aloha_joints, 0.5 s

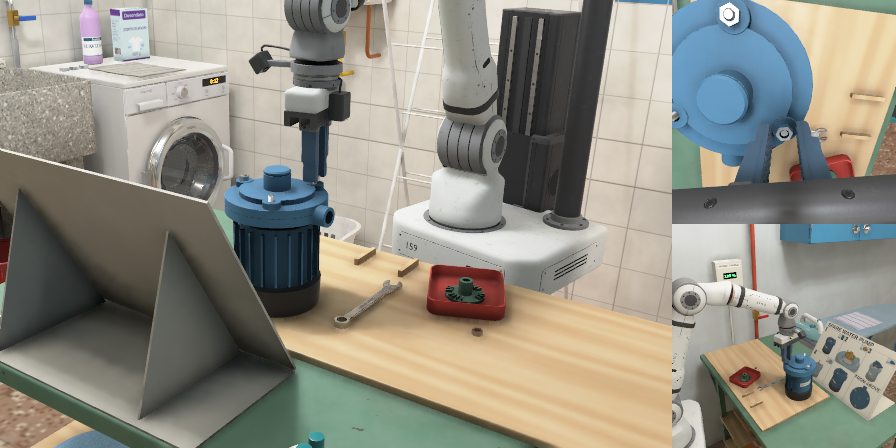R joints -9 15 97 0 68 -106, 551 74 201, 0 0 -100, -91 -42 0, 21. Torso joints 422. Base. Camera 1234 792 493, -67 -66 -35, -71 71 3
[-0.150, 0.262, 1.694, -0.002, 1.189, -1.850, 0.19, 0.422, 0.000, 0.000, 0.000]

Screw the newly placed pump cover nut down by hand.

[-0.149, 0.263, 1.695, 0.002, 1.189, -2.412, 0.19, 0.422, 0.000, 0.000, 0.000]
